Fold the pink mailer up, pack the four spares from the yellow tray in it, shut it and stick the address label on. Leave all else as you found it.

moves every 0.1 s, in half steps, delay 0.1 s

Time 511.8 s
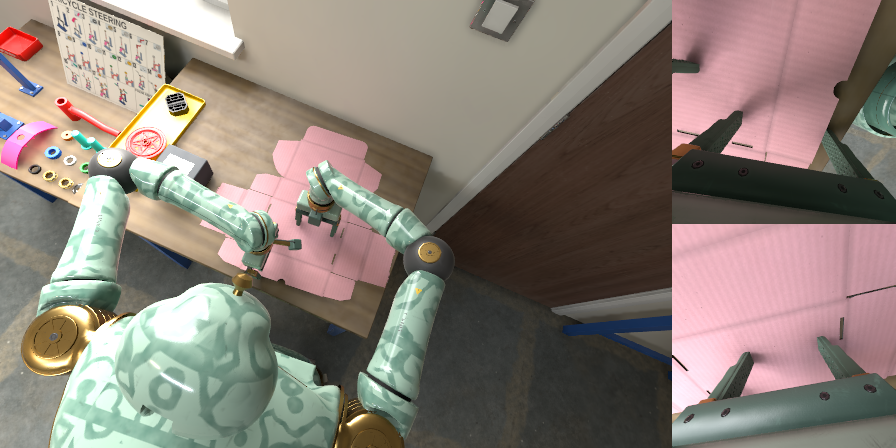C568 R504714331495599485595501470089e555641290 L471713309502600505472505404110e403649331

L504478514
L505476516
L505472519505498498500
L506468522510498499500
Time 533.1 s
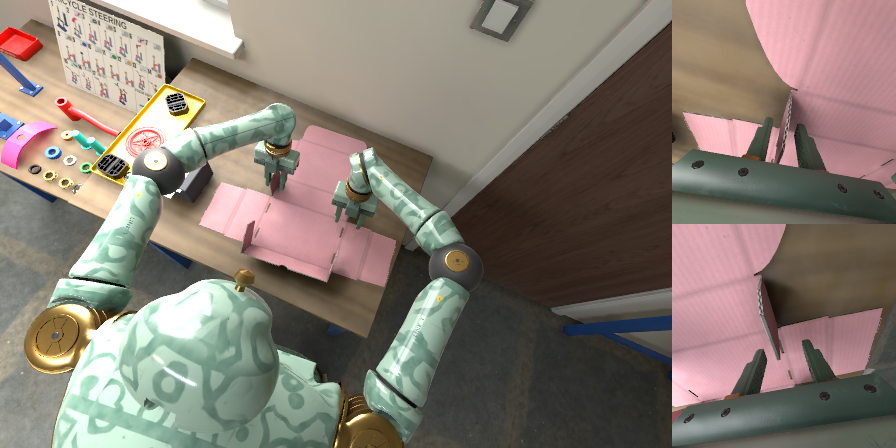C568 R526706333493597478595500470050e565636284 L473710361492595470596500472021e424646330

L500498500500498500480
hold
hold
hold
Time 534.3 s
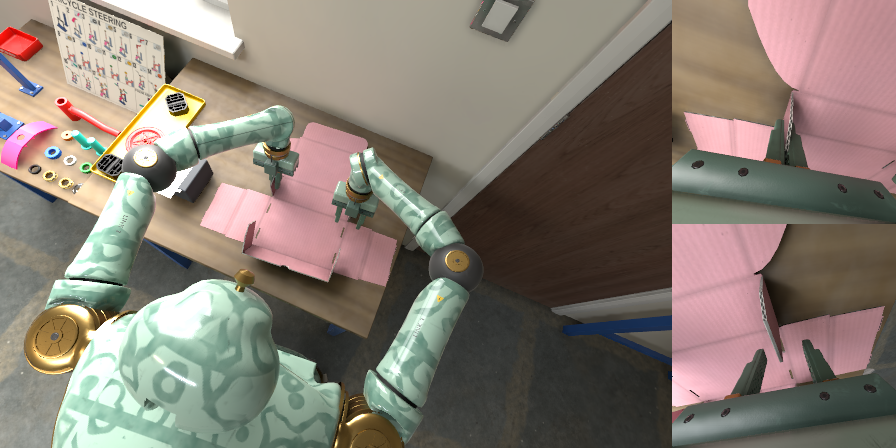C568 R526706333493597478595500470050e565636284 L473709360494597478596500473003e420644330

L497496494531500490500
L498496492530502491500
L498498492532502492500e456480496
L496498491533500491500
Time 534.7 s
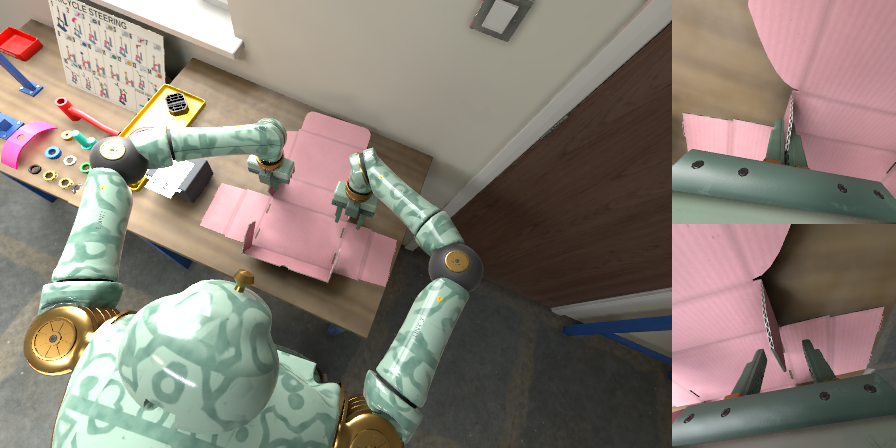C568 R526706333493597478595500470050e565636284 L472708359500600500596500472003e408640331

L496498491533500491500
L495500493533500491500
L495500493532500492500
L496500491530500491500
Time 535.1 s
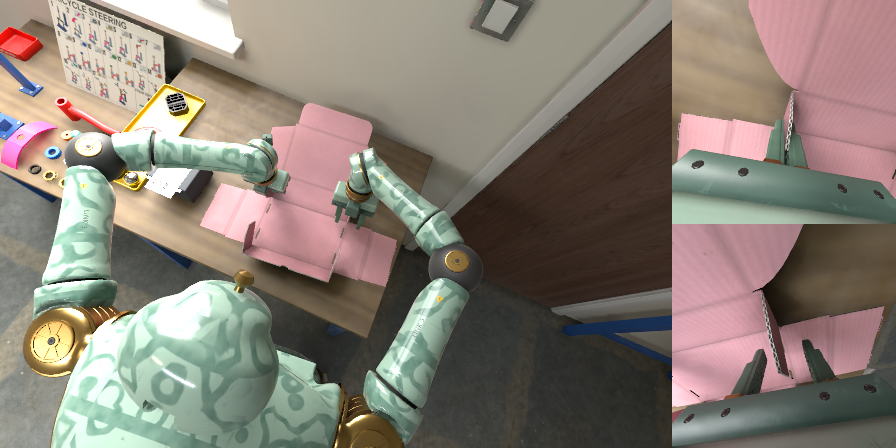C568 R526706333493597478595500470050e565636284 L472707357507597524596499473003e400637330

R500498500500500500476 L496502491530500491500
L496502491532500492500
R501498498500500500464 L496502491532500492500
L496504491530502491500
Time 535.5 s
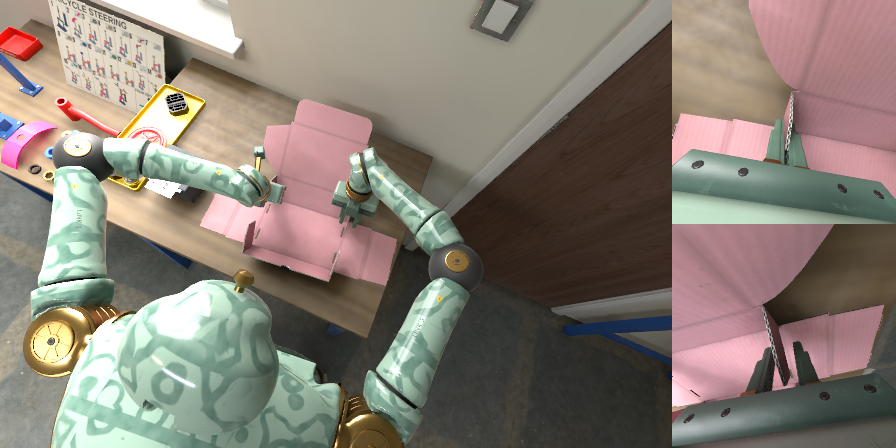C568 R526706333493597478595500470015e565636284 L471706355513588546596499473003e395637329

L498504492526502494500
L499504497515500497500
L500504500
hold
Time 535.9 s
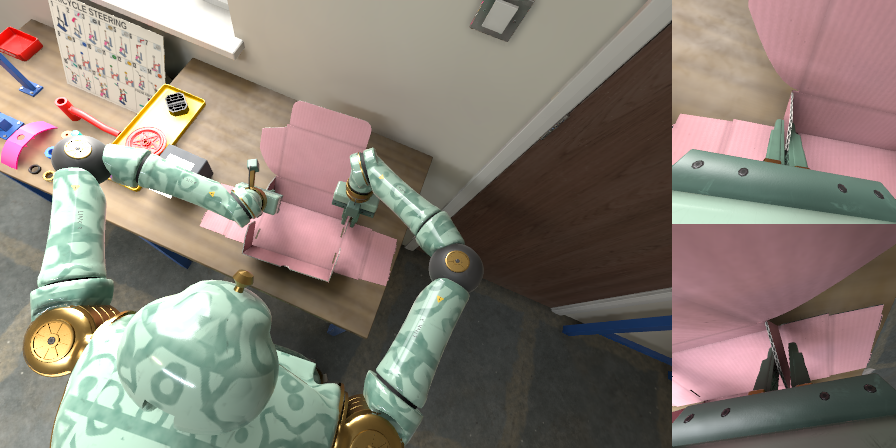C568 R526706333493597478595500470014e565636284 L471706354517579558596499472002e394639329

R498500499500500500486
hold
hold
hold
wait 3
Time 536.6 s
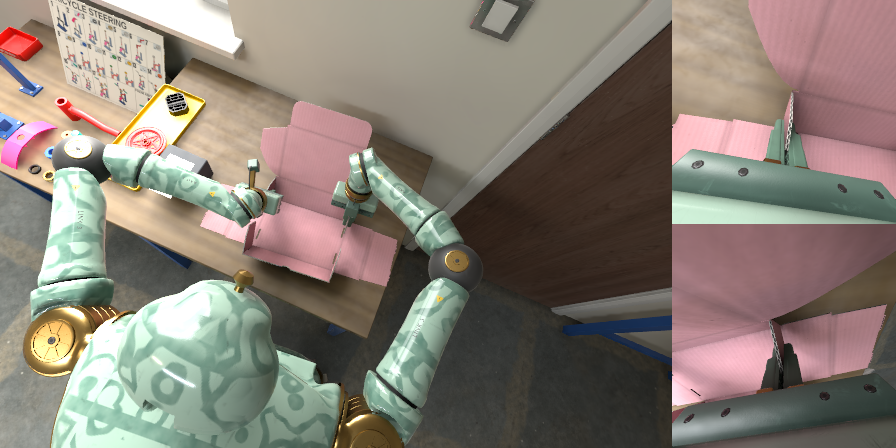C568 R526706333493597478596500471002e565636284 L471706353518580558596499472002e394639329

hold
L497504501499498502538
hold
L499500502502500501500
L499498502
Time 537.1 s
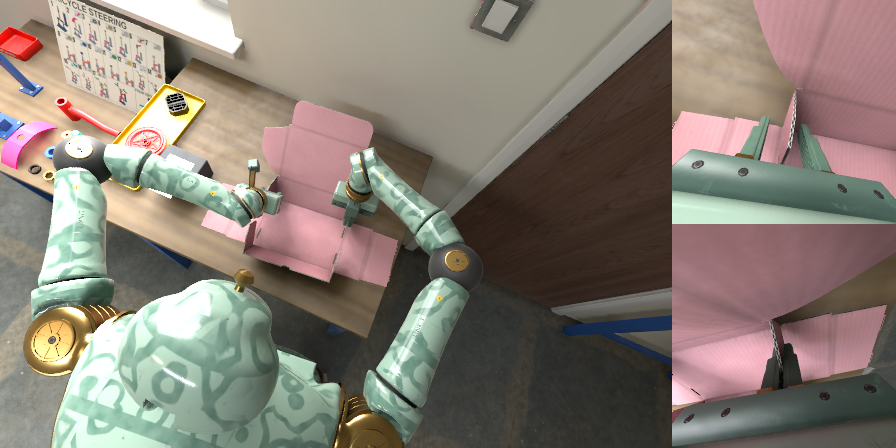C568 R526706333493597477595500470002e565636284 L471706354517580558596499472040e394639329

R500500500506500497500
R499504497515500494500
R499506493523500492500 L498494492
R499506493525498491500 L493484476
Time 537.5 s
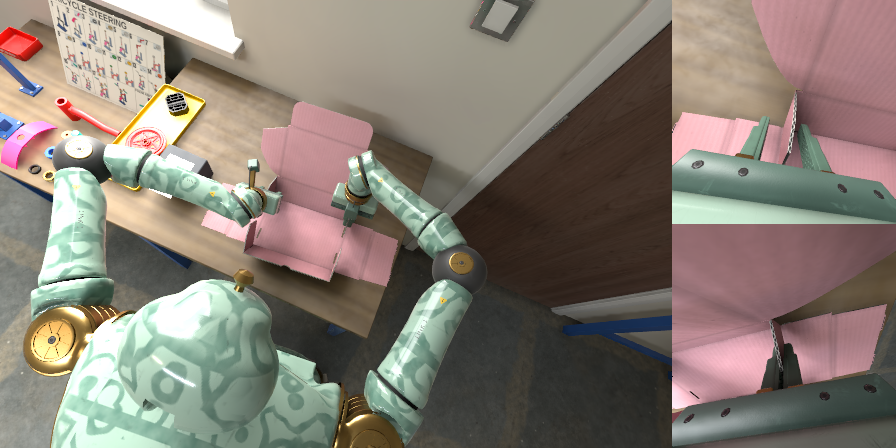C568 R526706332495599484595500470002e567635283 L471706354517580558596500472040e394639329

R499508493525498491500 L489474462497500501504
R498508492525498491500 L487472457
R499508490525500491500 L486480456e497474496
R499508493524500490500 L487490454
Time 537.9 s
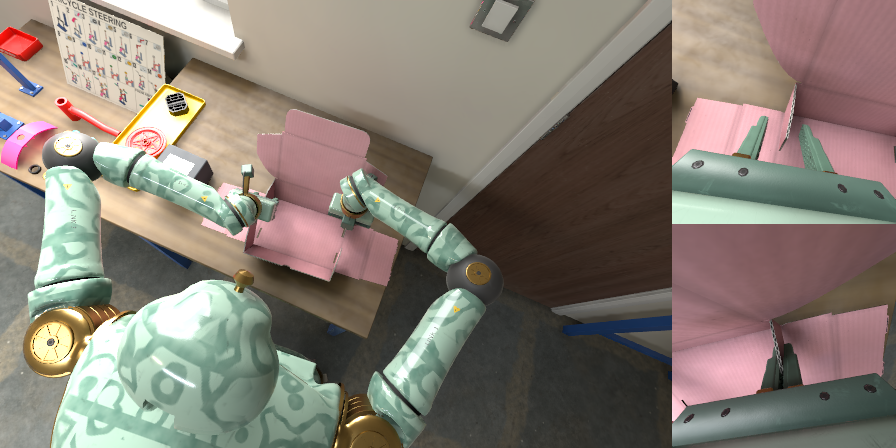C568 R525708331501600504595500470002e573634279 L468701346517580557596499472044e392636329

R499508493524500490500 L486498451
R499508493523498492500 L484506450
R499510493523498492500 L487508458
R498510495524500490500 L493504476
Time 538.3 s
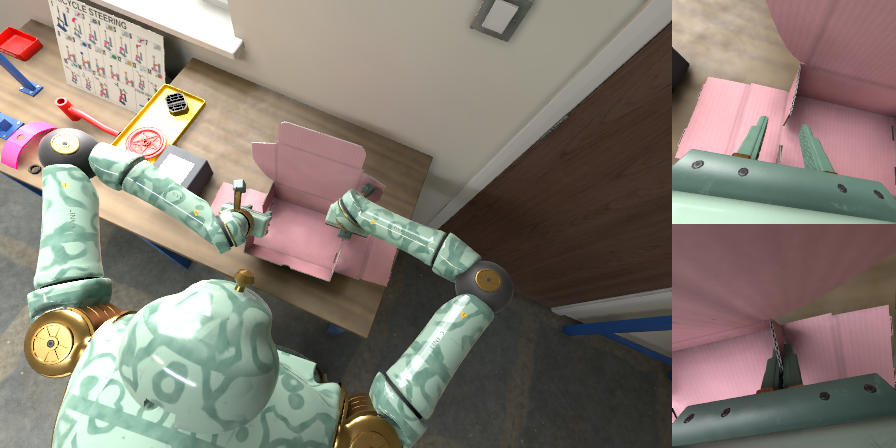C568 R525709330506597522595501470002e576634276 L465702335517580557596499472044e393633328

R498510495524500490500
R498510495524500490500
R498510495518500492500 L500500500
R499506497509500496500
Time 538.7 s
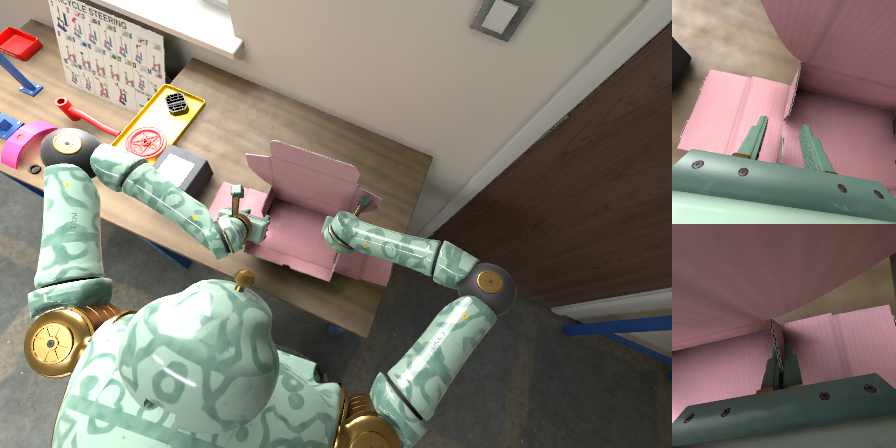C568 R525711329512591539595501470002e577634275 L465702334517580557596499472044e393633328

hold
hold
L495516481500502500500
L490532465500504500500
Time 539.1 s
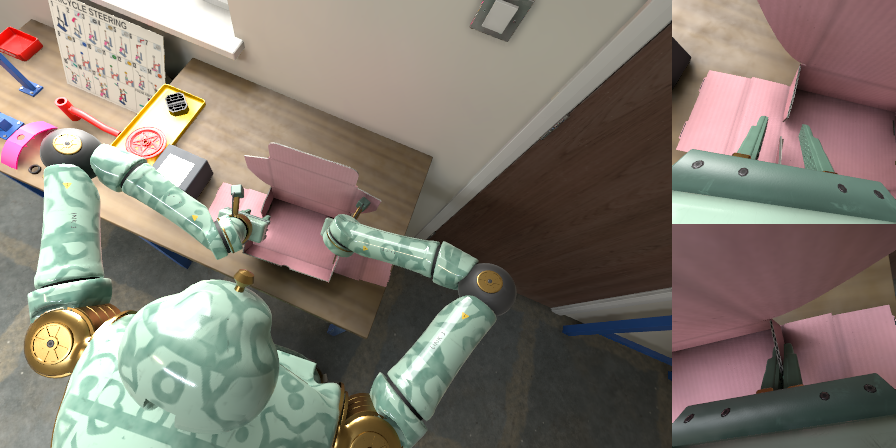C568 R525711329512591539595501470002e577634275 L465702333517580557596499472044e393633328

L491540467
L495536481500502500500
L501524503
L507510520
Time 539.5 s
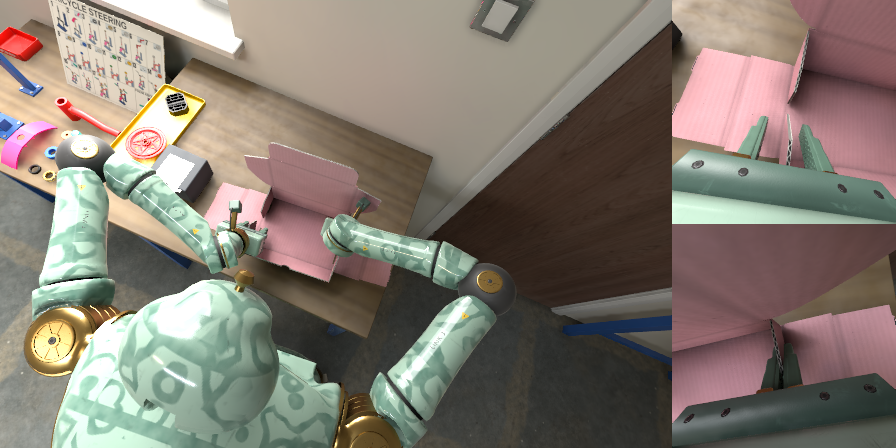C568 R525711329512591540595501470002e577634275 L463711328518580557595500470044e395639330

L510502531
L510500535
L511504538500500500500
L512508536
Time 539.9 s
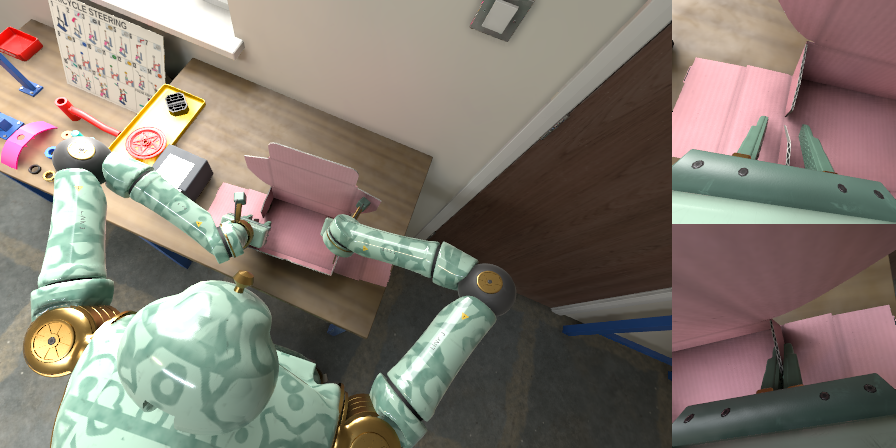C568 R525711328512591540595501470002e577634275 L465710334518581556595499470044e394640329

L511510534
L510510531503500499460
L505508519503500499460
L502504508502500501474
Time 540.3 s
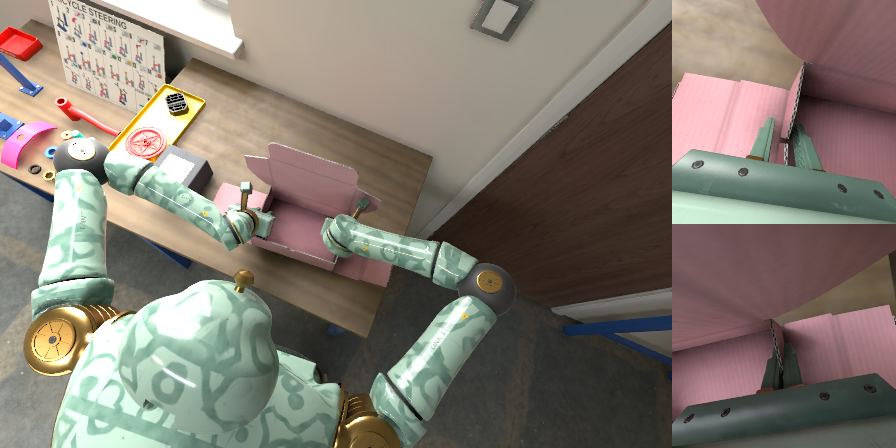C568 R525711328512591540595501470002e577634275 L467711340519581555595499469011e393641329

Le506494501
hold
hold
hold
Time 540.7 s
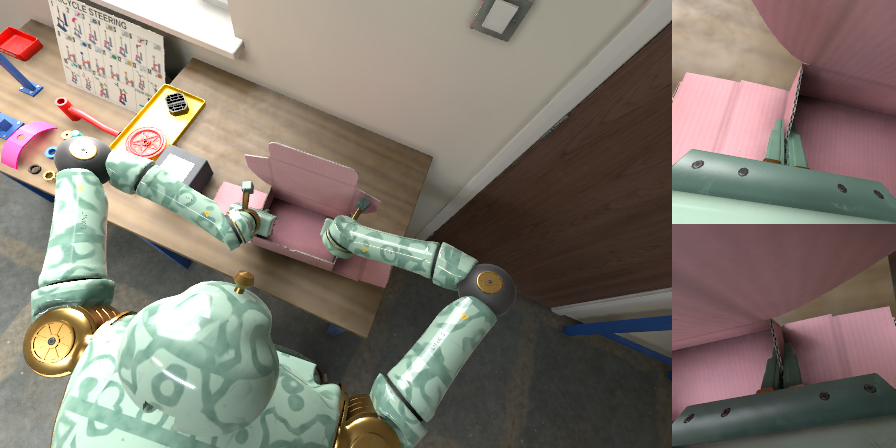C568 R525711328512591540595501470002e577634275 L468711341517581556595500470003e394640329

hold
L498506504501502498500
hold
hold
R502506501502500496532
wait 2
R501500503
hold
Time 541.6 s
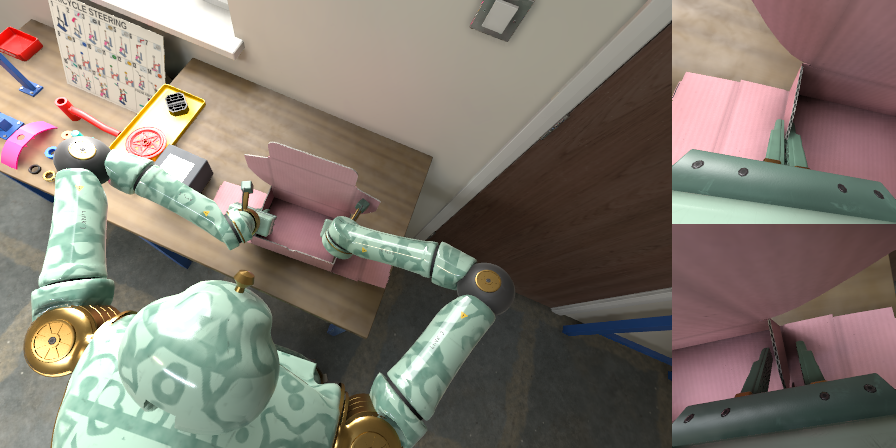C568 R525712328513591540595500470034e577634275 L468711341518581556595500470003e394640329

hold
R499492497
R494464474
R489432450497500501500
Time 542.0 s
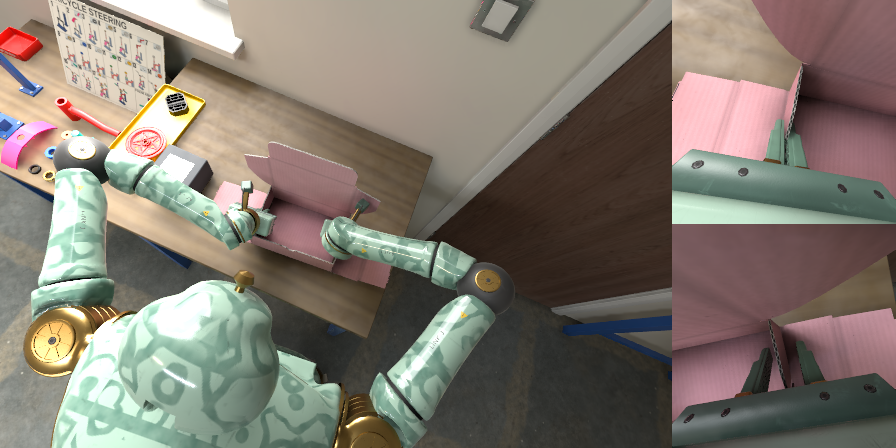C568 R525711328513590541595500470034e577634275 L468711341518581556595500470003e394640329

R493422442495500504500
R508430445491502511491
R538456457486506525500
R569478470483510539491
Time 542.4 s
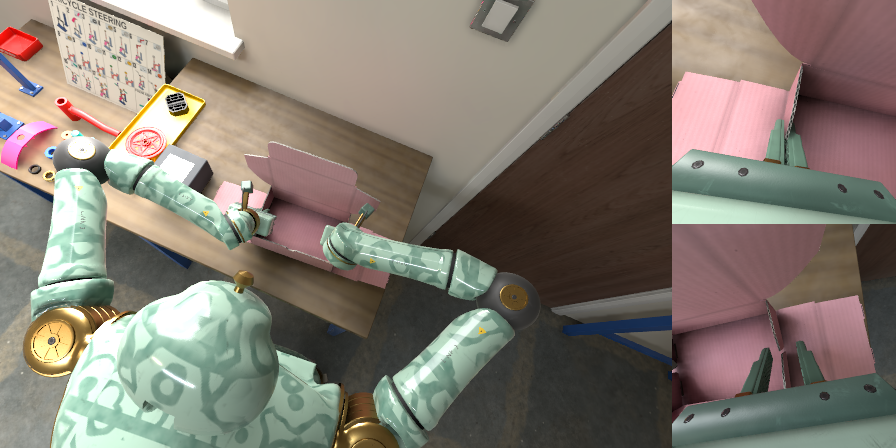C568 R524696317510592538595503469025e582625267 L468711341518581556595499469003e394640329

R588492478481514547500
R593498481480514548493
R593498481479514550500
R593498481479516550491
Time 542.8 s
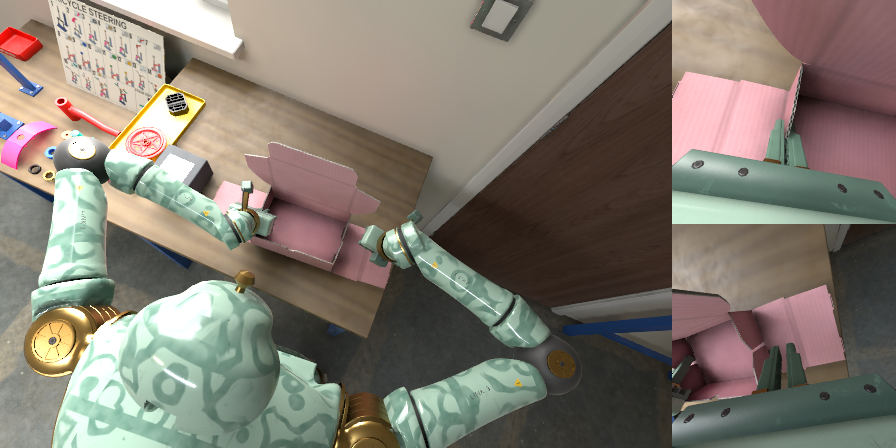C568 R542693311483595526587527460009e598633243 L468711341518581556595500469003e394640329

R593498481480516548500
R587498484482512545500
R553496491491508529500
R518498496
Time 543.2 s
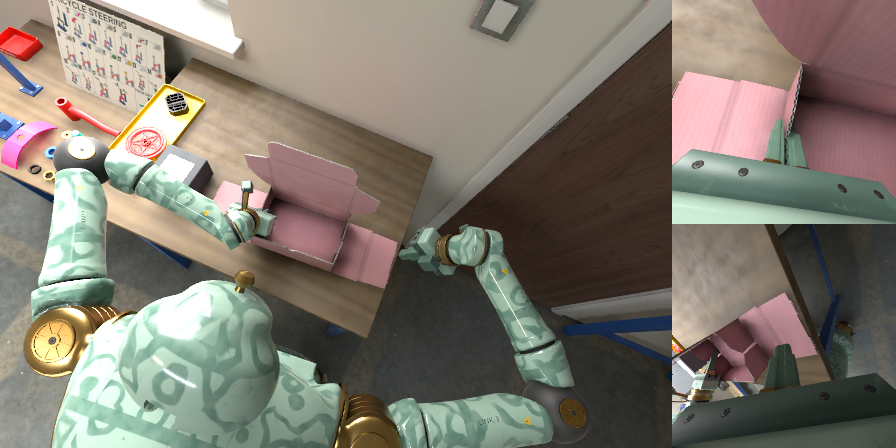C568 R562693307452586517568549446000e603641227 L468711341518581556595500469003e394640329

hold
hold
hold
hold
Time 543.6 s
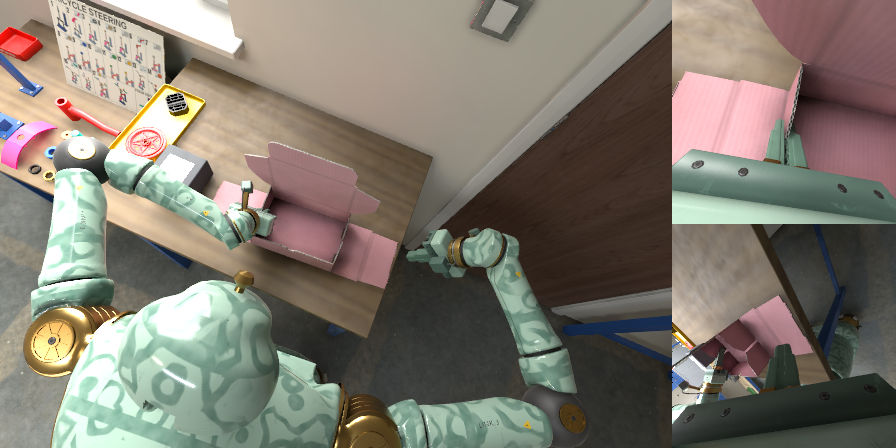C568 R564693307448584517565552444000e603642226 L468711341518581556595500469003e394640329

R497500501
R498502504498500499500
hold
hold
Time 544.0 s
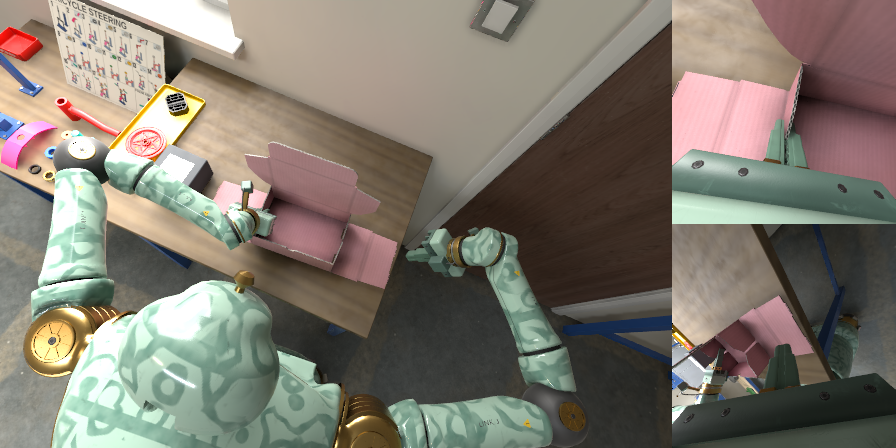C568 R564693307448584516565551444000e603642227 L468711341518581556595500469003e394640329

hold
L499506502499500490500
L496504503496500482500
L496504503494500478500
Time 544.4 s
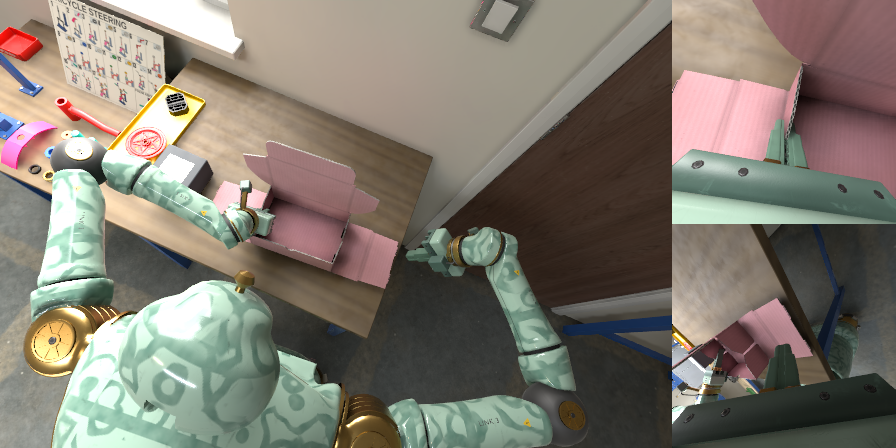C568 R564693307448584516565551444000e603642227 L468711341522581555595495469003e392640329

R497500501 L496504503494500478500
R486512501503500504500 L496504503494500478500
R476524503502500508500 L496504503494500478500
R472522505e499504511 L497504501494500478500
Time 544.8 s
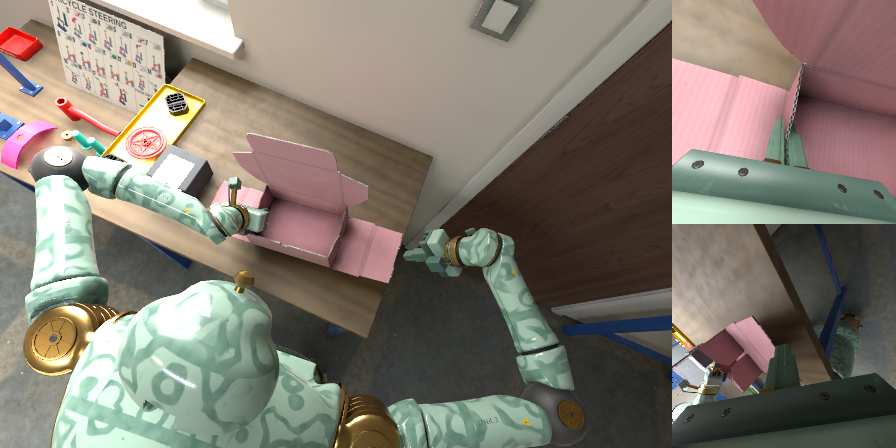C568 R562695307447583517564553444000e603642227 L467711341534579551593479470003e382644326

R470516509e498498517 L497504501495500479500
R469510510e498498517 L497504501496500486500
R470510509e498500517 L497504501500500496500
R471512507 L500504500502500508500
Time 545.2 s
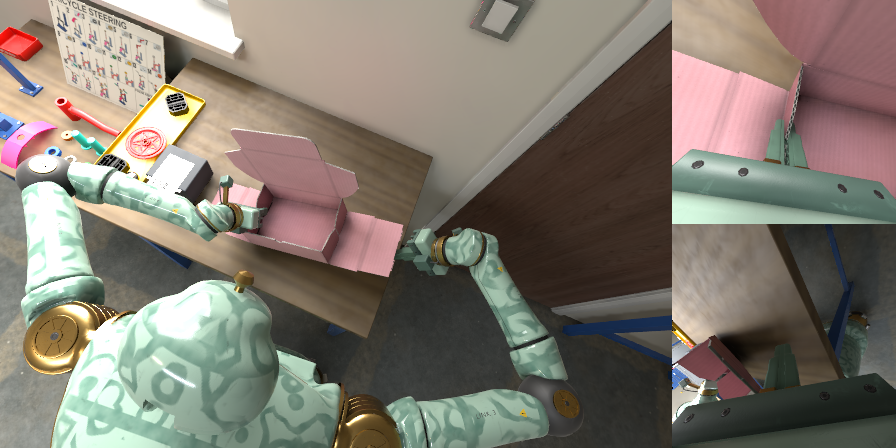C568 R556698309445582517563554444000e602643230 L467711342543576548590467471003e375647323

R473510508 L503504499506500517500
R480504507 L503504499507500520500
R489498503 L503506499507500520500
R492494502502500501500 L503506499507500520500
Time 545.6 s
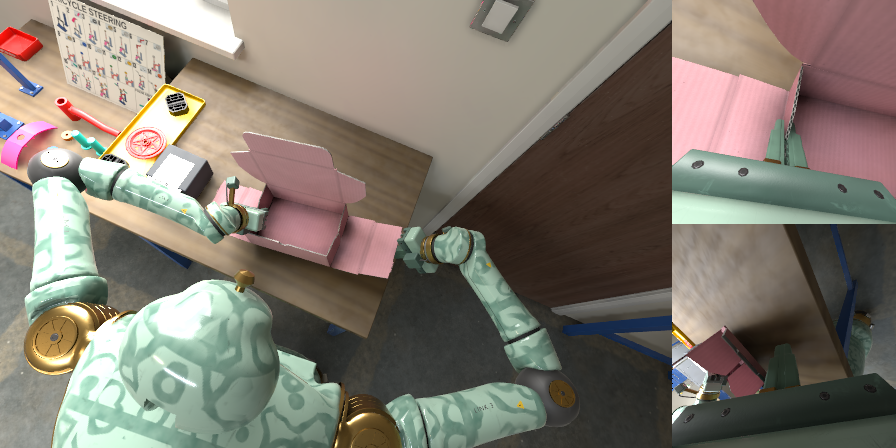C568 R551700311445582517563554444000e602643233 L467711341534579551593480470003e380645326

R495494502 L503506499507500520500
R495494502501500503500 L503506499508500523500e551482515
R489492503501500503527 L500506500508500523500
R473488508509490505500 L500506500
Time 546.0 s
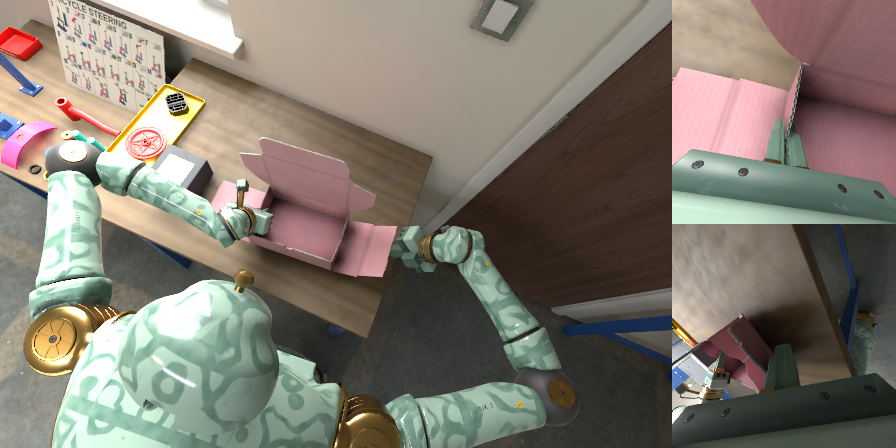C568 R550699311444581518563555445000e602643233 L467711341522581555595495469003e389642328

R454482513518480505540
R443484516524476506521
R442490518524474506512
R439494519521478507500 L500506500500500500500
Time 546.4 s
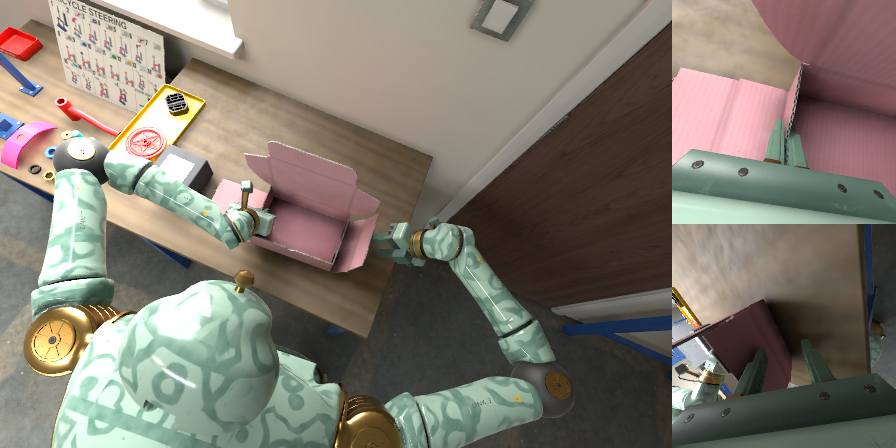C568 R540696314439576520567564462052e601643236 L468711341519581556595500469003e393640329

R437498520518482508500
R437496518513488505500
R442494518508494502500e486494538
R447494517503498499500
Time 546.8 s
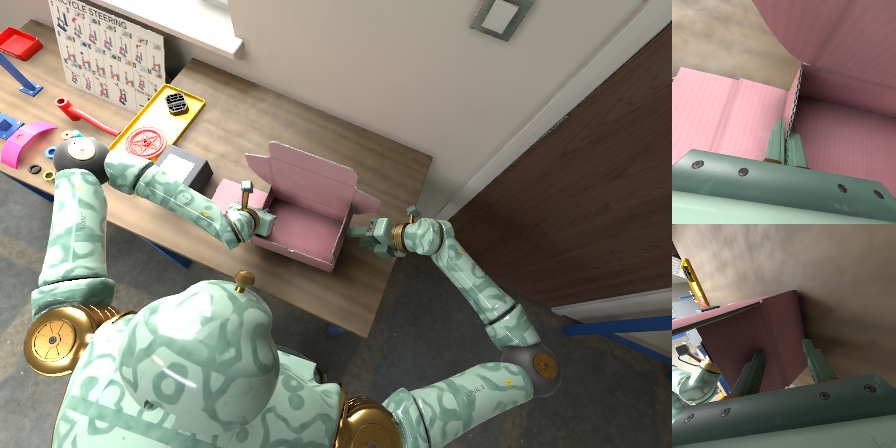C568 R527695318433571521568570478051e599646243 L468711341519581556595499469003e393640329

R454494513501502494500
R469500510499504481500
R484508507499506472500
R493510508500506468500 L500506500
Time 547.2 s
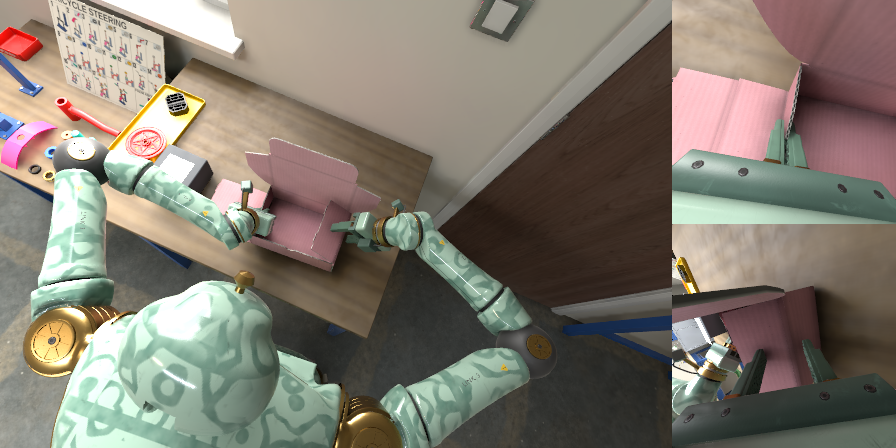C568 R519694321440577522573564477051e596642251 L467711341518581556595500469003e393640329

R499510506501508466500
R499510506503508465500
R499512506503508465500
R502512505503508465500
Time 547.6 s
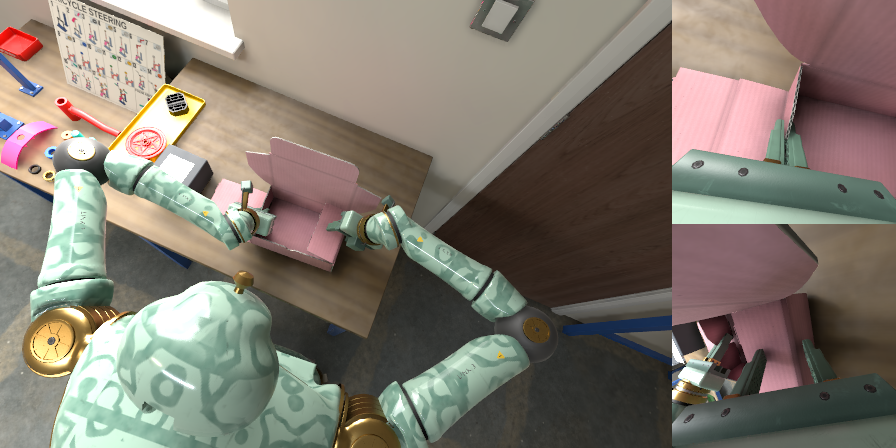C568 R518696322461588526585546474052e591634257 L467711341518581556595500469003e393640329

R502512505506508464500
R503516506509508466500
R503520506511506467500
R503524506515506469500
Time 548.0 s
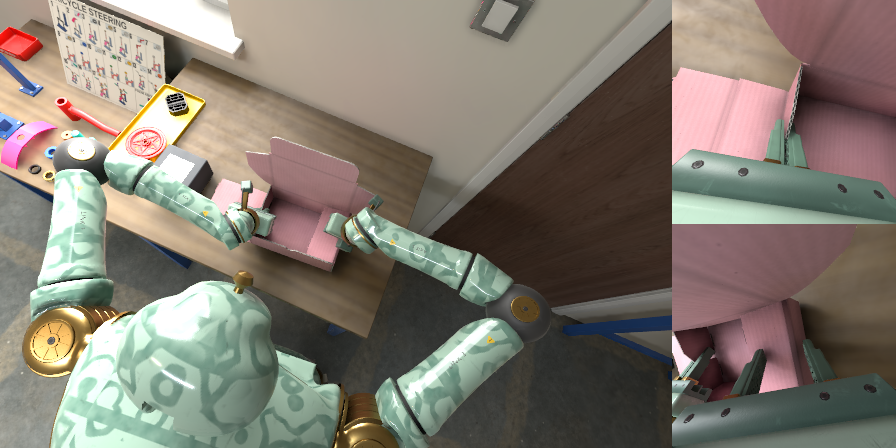C568 R518698323484593533592526472052e585626265 L467711341518580557595500469003e393640329

R503528506516506470500e456478538
R505530507520506472500
R506530506520506472497
R508526502513504477497
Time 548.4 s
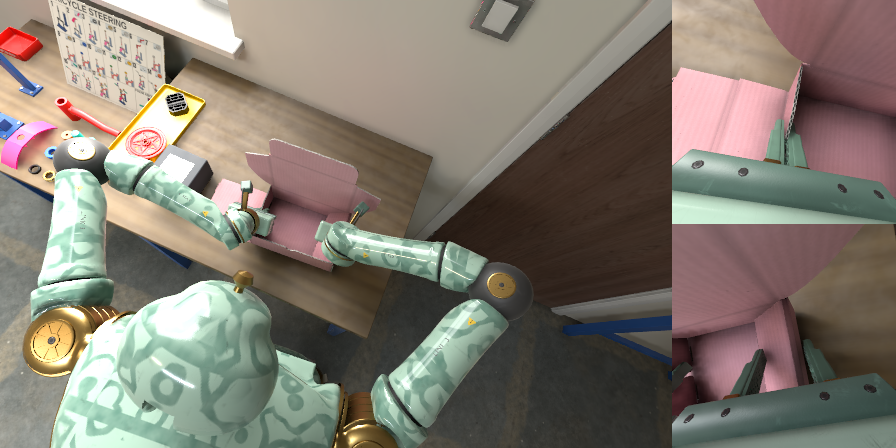C568 R518704324504589545595510471052e576622272 L467711341518580557595500470003e393640329

R511522501505502482500
R512520500500500488500
R513520498498500492500
R513518498498502492482
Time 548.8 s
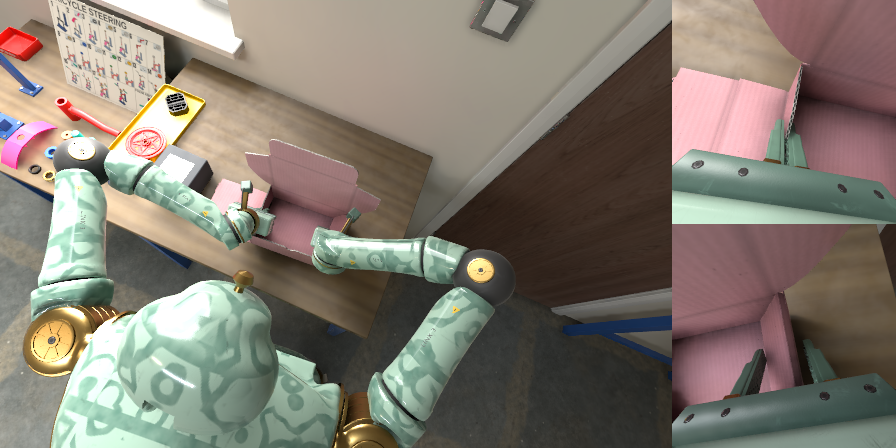C568 R519708324514587548596501470052e570622277 L467711341518580557595500469003e393640329

R513514498498502492473
R514508496499500497500
R512504495502500505478
R514502496503502511500
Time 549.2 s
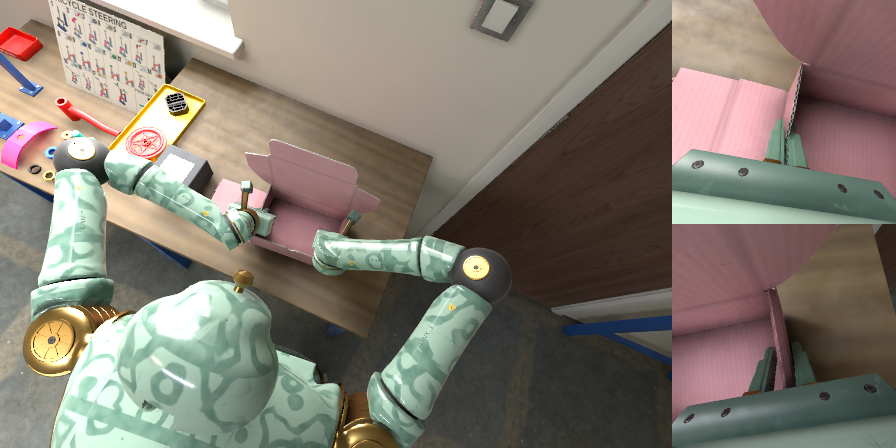C568 R522710323517587547595498470013e569623278 L467711341518580557595500469003e393640329

R511502497504500509500
hold
R508502498
R507502499499498497500
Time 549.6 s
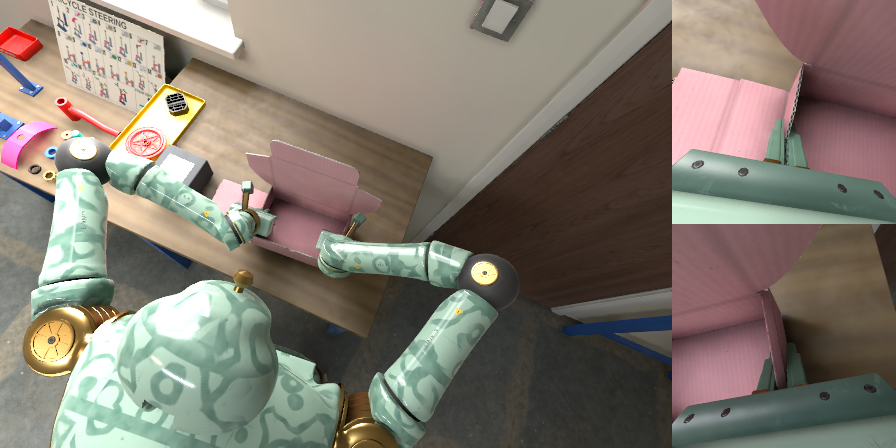C568 R523711323514586548595502469008e572624276 L468711341518580557595500470003e394640329

R507504499496498491500
R505504498496498491500
hold
hold
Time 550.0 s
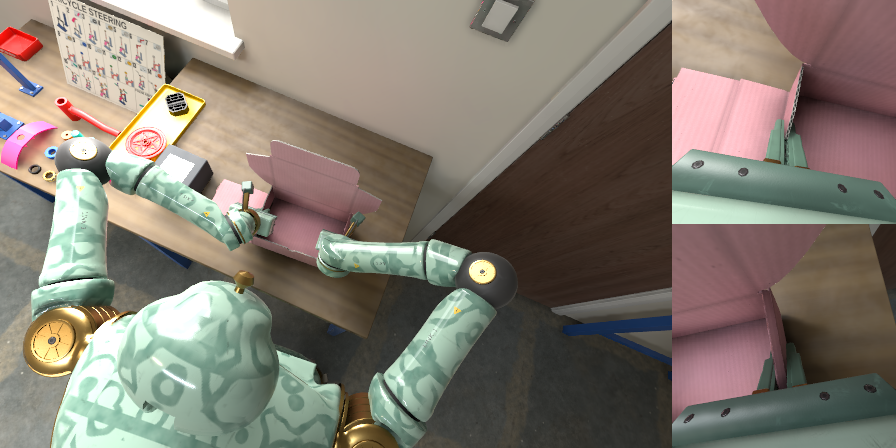C568 R523711323516586548595500470008e571623277 L468711341518580557595500470003e394640329

hold
R505508498496500491509
R505512498497500489500
R505518498
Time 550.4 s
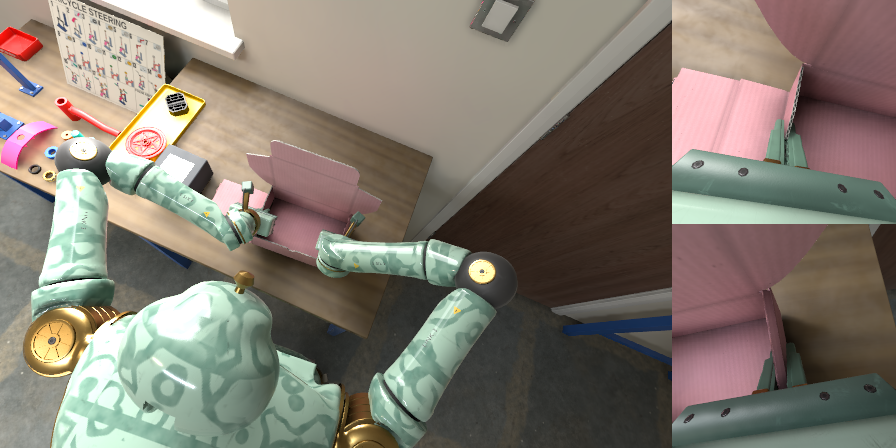C568 R523711323516586548595498470009e571623277 L468711341518580557595500470003e394640329

R505526498497502494509
R505532498
R504532500
R506530501
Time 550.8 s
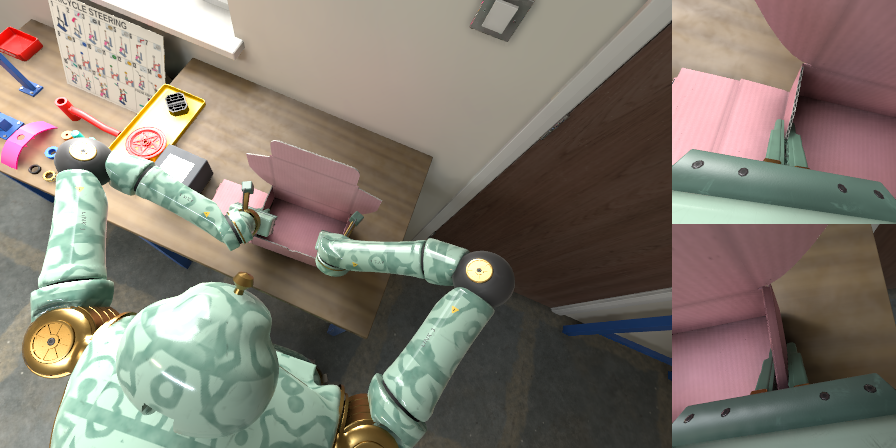C568 R523712322516587546596497471011e570623278 L468711341518580557595500470003e394640329

hold
hold
R505516503506502497490
R505506503508502502500 L496506503498500499532
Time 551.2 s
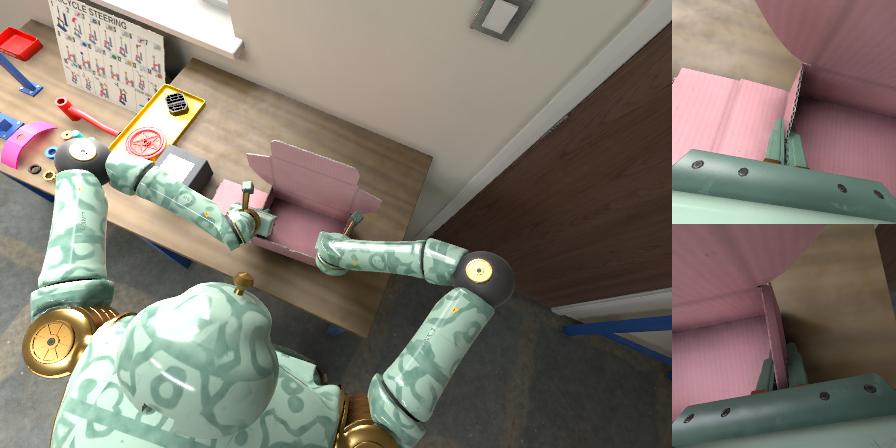C568 R523712322516588545596497471010e570624278 L468711341518580557595500470003e394640329

R505504503
hold
R505504503506498497500
hold
hold
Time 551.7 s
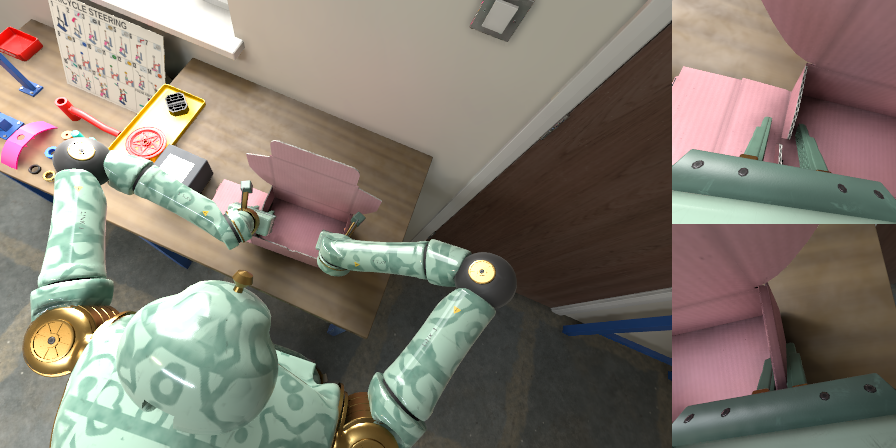C568 R523712322515588545595500469008e572624277 L467711341518581556595499470035e393640329

L498498499500500500500
R505504503 L493466484489500503500
L485428469478500506500
L475416466473502508500
